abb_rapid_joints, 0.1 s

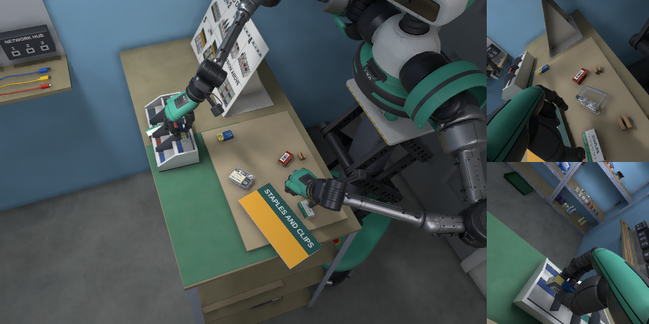R joints 111 19 -120 72 79 -53 59, 654 -87 1002, -1 -9 -100, 100 2 -1, 9, tips 15 34 124, 24 58 125, 6 58 126, -10 42 56, -22 42 51. L joints 38 73 -43 117 106 -63 -48, 377 197 944, -6 -7 -100, -19 98 -5, 44, tips 15 -6 124, 15 -87 125, 7 -43 74, -10 -41 66, -21 -40 59. Torso joints 295. Base. Camera 756 674 1926, -21 -53 -82, -94 34 3
T_ROB_R: MoveAbsJ [111.3,19.0,-120.3,72.0,78.8,-53.1,58.6], vmax, fine, tool0;
T_ROB_R: g_MoveTo 8.9;
T_ROB_R: Set_thumb [14.8,34.5,124.4];
T_ROB_R: Set_index [23.8,58.4,125.4];
T_ROB_R: Set_middle [5.6,58.3,125.6];
T_ROB_R: Set_ring [-10.1,42.5,56.0];
T_ROB_R: Set_little [-21.9,41.6,50.9];
T_ROB_L: MoveAbsJ [38.2,73.1,-42.9,117.4,105.5,-63.0,-47.5], vmax, fine, tool0;
T_ROB_L: g_MoveTo 44.1;
T_ROB_L: Set_thumb [14.7,-6.2,124.2];
T_ROB_L: Set_index [14.7,-87.4,125.4];
T_ROB_L: Set_middle [6.6,-43.2,73.8];
T_ROB_L: Set_ring [-10.1,-40.5,66.3];
T_ROB_L: Set_little [-21.2,-39.6,59.1];
Set_torso [294.9];
Set_base [0.0,0.0,0.0];

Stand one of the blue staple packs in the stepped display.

T_ROB_R: MoveAbsJ [109.7,16.6,-121.2,69.0,76.4,-53.2,62.6], vmax, fine, tool0;
T_ROB_R: g_MoveTo 0.0;
T_ROB_R: Set_thumb [16.0,48.0,119.8];
T_ROB_R: Set_index [22.7,52.2,123.4];
T_ROB_R: Set_middle [5.4,51.5,122.7];
T_ROB_R: Set_ring [-10.6,42.0,56.6];
T_ROB_R: Set_little [-21.2,40.7,51.6];
T_ROB_L: MoveAbsJ [37.8,74.3,-42.6,116.9,105.9,-66.4,-56.4], vmax, fine, tool0;
T_ROB_L: g_MoveTo 44.2;
T_ROB_L: Set_thumb [14.6,-6.3,124.2];
T_ROB_L: Set_index [14.7,-87.9,125.4];
T_ROB_L: Set_middle [6.6,-43.2,74.0];
T_ROB_L: Set_ring [-10.1,-40.5,66.4];
T_ROB_L: Set_little [-21.0,-39.6,59.1];
Set_base [0.0,-0.1,0.0];
